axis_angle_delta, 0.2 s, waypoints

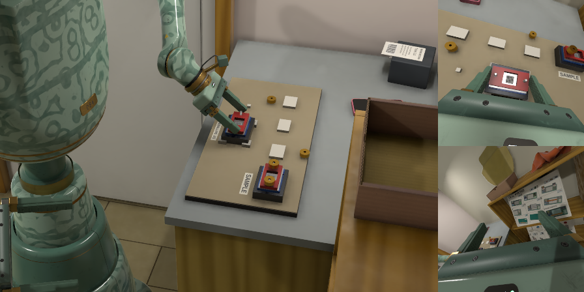R 407 -446 384, 80 60 -10, 52 -76 -37, 110. L 344 338 62, 73 14 -66, 20 -98 0, 79. Base. Camera 860 -967 1071, -31 72 -62, 92 40 1

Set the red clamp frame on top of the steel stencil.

right position: 0.0 0.0 0.0
left position: 0.0 0.0 0.0; rotation: 0.05 0.03 1.00 0.2; gripper: 7.6
base: 0.0 0.0 0.0
